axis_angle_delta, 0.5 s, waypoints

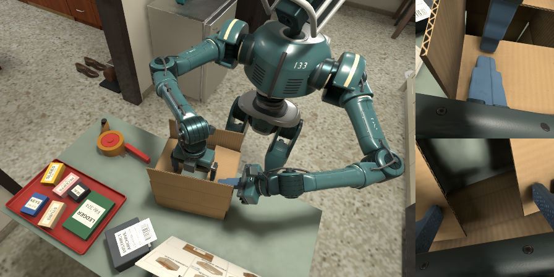R 541 -109 214, 1 1 -100, -14 99 1, 110. L 529 -16 210, 13 -84 -52, -99 -14 -2, 0. Base. Camera 890 70 893, -57 -24 -79, -44 89 6

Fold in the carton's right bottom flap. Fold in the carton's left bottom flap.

right position: 0.2 0.0 -0.8; rotation: 0.12 0.10 0.99 0.5; gripper: 11.0
left position: -0.1 -0.1 -1.0; rotation: 0.82 0.52 -0.24 1.3; gripper: 0.0
base: 0.0 0.0 0.0
